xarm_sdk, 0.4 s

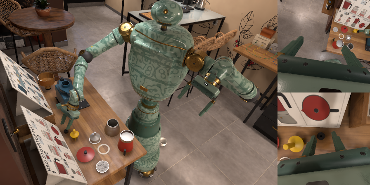R 579 -263 51, 46 -6 -89, -10 -100 1, 44. L 378 343 463, 62 -22 -75, -29 -96 4, 110. Base. Camera 1052 425 1005, -69 -35 -63, -54 83 14
right.set_servo_cartesian([579.2, -263.3, 51.5, 179.2, -27.5, -5.1])
right.set_gripper_position(340)
left.set_servo_cartesian([377.7, 342.6, 463.5, 176.7, -41.1, -14.9])
left.set_gripper_position(850)
base.move(0.0, 0.0, 0.0)

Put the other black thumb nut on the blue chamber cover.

right.set_servo_cartesian([584.5, -254.0, 32.8, 179.3, -27.6, -5.3])
left.set_servo_cartesian([377.6, 342.7, 463.4, 176.7, -41.1, -14.9])
